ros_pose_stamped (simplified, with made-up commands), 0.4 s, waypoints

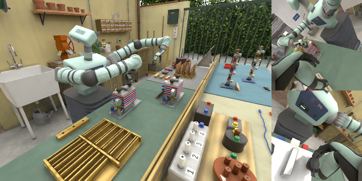R 450 51 178, 0 0 -100, -87 49 0, 27, tips 1 18 103, 21 55 104, 7 60 105. L 498 435 252, 0 0 -100, 26 97 0, 48, tips 13 -9 104, 20 -70 105, 5 -70 105. Base. Camera 989 -634 537, -52 74 -44, 83 56 -3
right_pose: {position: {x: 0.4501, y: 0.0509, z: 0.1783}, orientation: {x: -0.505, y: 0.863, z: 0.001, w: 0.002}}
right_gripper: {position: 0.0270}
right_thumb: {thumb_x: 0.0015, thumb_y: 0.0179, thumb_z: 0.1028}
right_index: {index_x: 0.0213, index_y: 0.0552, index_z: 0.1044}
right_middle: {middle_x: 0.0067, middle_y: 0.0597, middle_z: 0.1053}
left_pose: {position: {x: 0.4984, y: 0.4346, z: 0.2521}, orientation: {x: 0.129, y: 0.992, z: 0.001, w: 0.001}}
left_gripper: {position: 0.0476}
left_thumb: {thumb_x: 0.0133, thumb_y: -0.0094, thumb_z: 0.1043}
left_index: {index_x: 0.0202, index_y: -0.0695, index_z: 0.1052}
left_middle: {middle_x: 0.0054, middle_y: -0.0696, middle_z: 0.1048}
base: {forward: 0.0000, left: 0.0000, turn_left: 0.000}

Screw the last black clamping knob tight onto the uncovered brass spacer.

right_pose: {position: {x: 0.4523, y: 0.0515, z: 0.1767}, orientation: {x: -0.493, y: 0.870, z: -0.002, w: 0.004}}
right_gripper: {position: 0.0303}
right_thumb: {thumb_x: 0.0011, thumb_y: 0.0153, thumb_z: 0.1025}
right_index: {index_x: 0.0215, index_y: 0.0572, index_z: 0.1045}
right_middle: {middle_x: 0.0076, middle_y: 0.0616, middle_z: 0.1055}
left_pose: {position: {x: 0.4990, y: 0.4346, z: 0.2518}, orientation: {x: 0.129, y: 0.992, z: 0.001, w: 0.001}}
left_gripper: {position: 0.0480}
left_thumb: {thumb_x: 0.0131, thumb_y: -0.0094, thumb_z: 0.1042}
left_middle: {middle_x: 0.0048, middle_y: -0.0703, middle_z: 0.1047}
base: {forward: 0.0001, left: 0.0001, turn_left: 0.000}
